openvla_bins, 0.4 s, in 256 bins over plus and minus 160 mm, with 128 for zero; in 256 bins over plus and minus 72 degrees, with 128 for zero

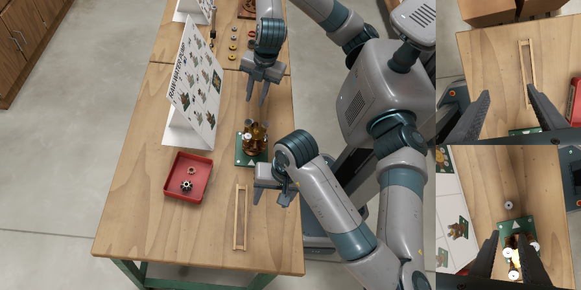R 124 -153 1023, -6 56 83, 90 39 -20, 34. L 143 154 837, -6 55 83, -100 -10 -1, 67. Base. Camera 944, 6 -55 -83

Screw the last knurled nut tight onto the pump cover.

130 148 192 132 95 79 67 128 128 128 128 128 128 133 128 128 128
